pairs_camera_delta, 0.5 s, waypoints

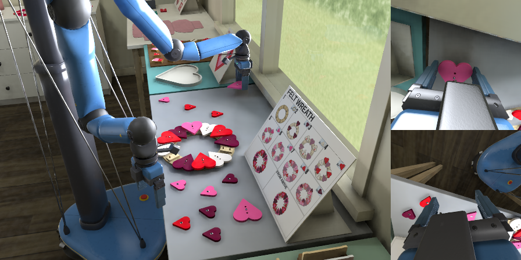R -132 191 1080, 4 85 53, -64 -39 67, 90. L 223 -224 1749, 5 85 53, 21 51 -83, 82. Base. Camera 795, -4 -85 -53

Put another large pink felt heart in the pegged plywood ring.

R: position x=+0 y=+1 z=+0 | L: position x=-33 y=+87 z=-169 rotation rx=+0.2 ry=+10.9 rz=+6.9 grip=-1 | base forward=+0 left=+0 turn_left=+0.0
